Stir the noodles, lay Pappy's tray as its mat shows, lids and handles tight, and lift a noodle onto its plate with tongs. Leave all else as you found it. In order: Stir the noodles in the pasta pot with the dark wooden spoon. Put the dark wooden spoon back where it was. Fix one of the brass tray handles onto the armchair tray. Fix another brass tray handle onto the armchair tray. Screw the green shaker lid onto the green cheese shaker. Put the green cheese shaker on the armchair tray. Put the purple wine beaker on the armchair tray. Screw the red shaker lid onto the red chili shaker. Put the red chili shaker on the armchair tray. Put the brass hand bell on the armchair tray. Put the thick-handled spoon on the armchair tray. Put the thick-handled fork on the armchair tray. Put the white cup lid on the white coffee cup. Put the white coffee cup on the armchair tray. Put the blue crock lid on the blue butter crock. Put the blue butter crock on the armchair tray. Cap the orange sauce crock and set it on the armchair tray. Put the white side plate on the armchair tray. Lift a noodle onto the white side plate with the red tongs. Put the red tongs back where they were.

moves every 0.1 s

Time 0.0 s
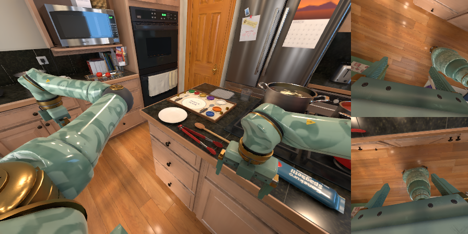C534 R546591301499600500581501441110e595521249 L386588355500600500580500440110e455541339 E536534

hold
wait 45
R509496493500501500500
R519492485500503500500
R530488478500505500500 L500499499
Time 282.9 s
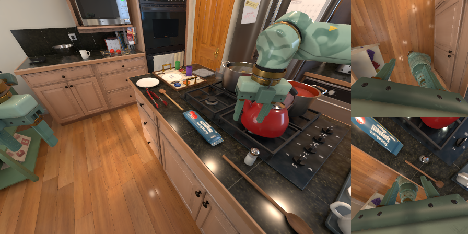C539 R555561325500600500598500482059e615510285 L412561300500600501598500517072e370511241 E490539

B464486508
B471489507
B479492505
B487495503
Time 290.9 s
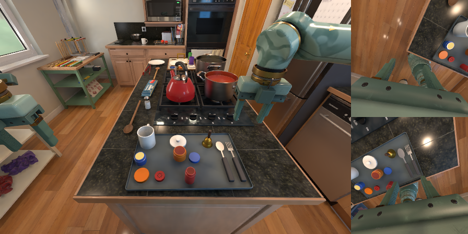C539 R555561325500600500598500482059e612510284 L413561300500600500598500517072e368511241 E490539

B493446511
B493446511
B493448511
B493450510
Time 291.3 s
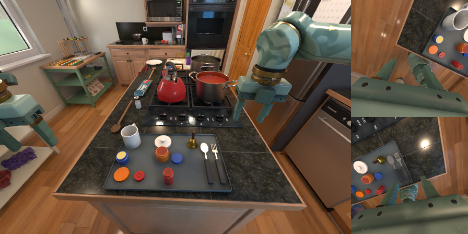C539 R555561325500600500598500482059e612510284 L412561300500600500598500518072e368511241 E490539

B493454509
B494458508
B495464508
B496469506
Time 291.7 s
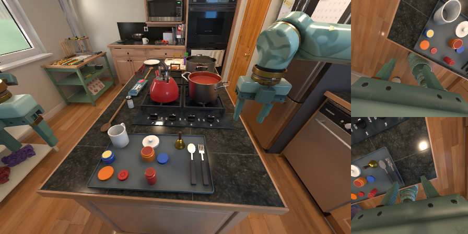C539 R555561325500600500598500482059e613510284 L412561300500600500598500518072e369511241 E490539

B497475505
B498482504
B499489503
hold
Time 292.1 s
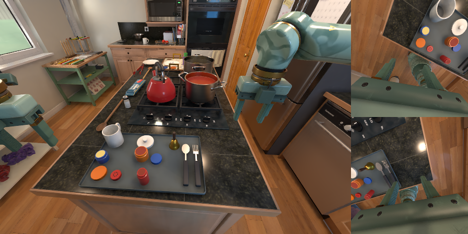C539 R555561325500600500598500482059e614510285 L412561300500600500598500518072e370511240 E490539

hold
hold
L507510502500496500495
L515521505500492500500
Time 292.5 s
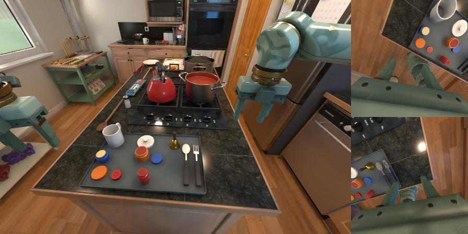C539 R555561325500600500598500482059e615510285 L414564301500600500598500521067e371511241 E490539

L522533508500489501495
L526541509500486500500
L529545509500485500495
L530545510500485500500
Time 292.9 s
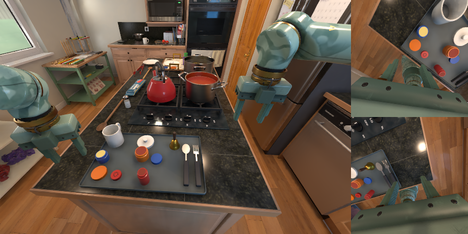C539 R555561325500600500598500482059e615510285 L425581305500600499592500540057e375514251 E490539

L530545510501485500500
L529544510501484500500
L528542510501485500500
L526539509501487500500
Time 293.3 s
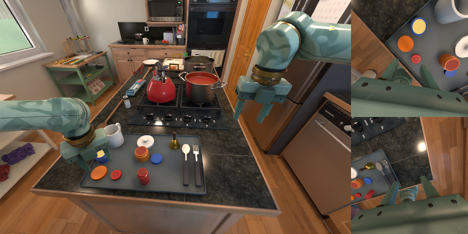C539 R555561325500600500598500482059e615510285 L438599309500600499581501558057e382519265 E490539

L520530507501490500500
L513519504501493499500
L506509502501496499500
hold
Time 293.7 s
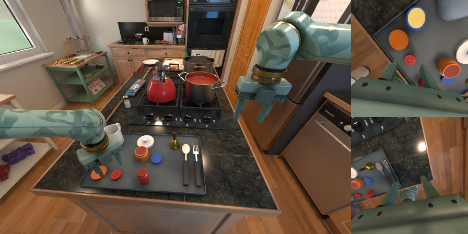C539 R555561325500600500598500482059e615510285 L442607310500600500576500565057e387523271 E490539

hold
hold
hold
hold
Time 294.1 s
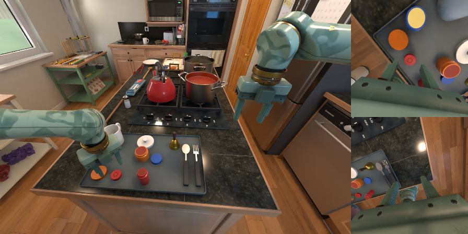C539 R555561325500600500598500482059e615510285 L442606311500600500576500565057e387523271 E490539

L501509499
L503519499
L503524498
L501521499
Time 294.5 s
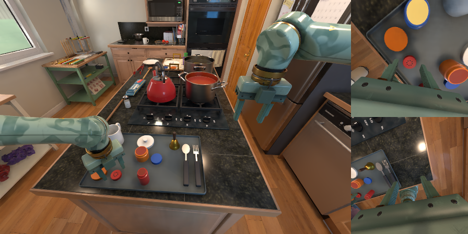C539 R555561325500600500598500482059e615510284 L443614310500600500576500565057e388527273 E490539

L499518499
L500514499
L500508500
hold
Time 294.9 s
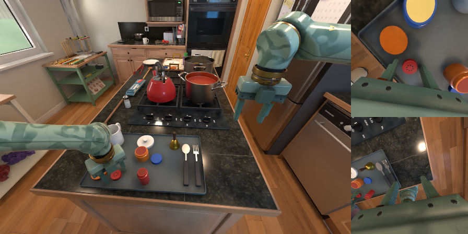C539 R555561325500600500598500482059e615510285 L443619310500600500576500565057e389531274 E490539

hold
L500499499500500500460
L500499499500500500460
L500499500500500500461
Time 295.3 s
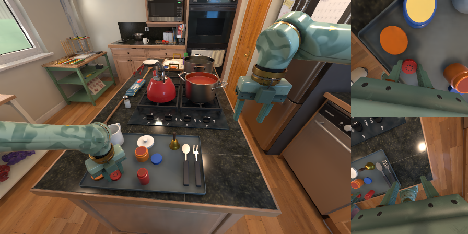C539 R555561325500600500598500482059e615510285 L443619310501600500576500565037e389531274 E490539

hold
hold
hold
hold
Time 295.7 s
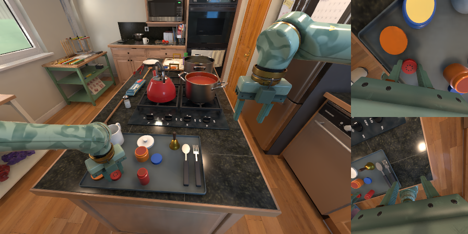C539 R555561325500600500598500482059e615510285 L443619310501600500576500565037e389531274 E490539

hold
L501500500
hold
hold
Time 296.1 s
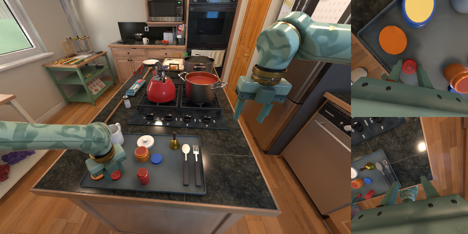C539 R555561325500600500598500482059e615510285 L443619310501600500576500565037e389531274 E490539

hold
L500490499
L501479500
L506470500
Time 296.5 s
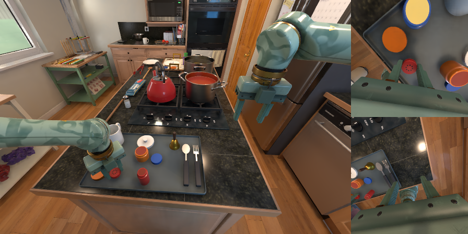C539 R555561325500600500598500482059e615510285 L444613311501600500576499565037e388528274 E490539

L513465501
L525466503
L534469504
L537475504
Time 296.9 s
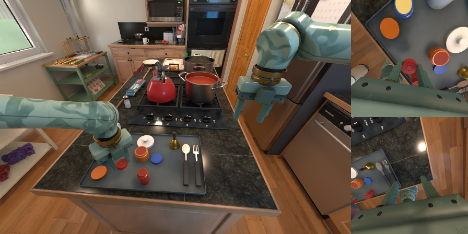C539 R555561325500600500598500482059e615510285 L455600312500600500576500565037e394520276 E490539

L535479504
L526485503
L517489502
L508495501
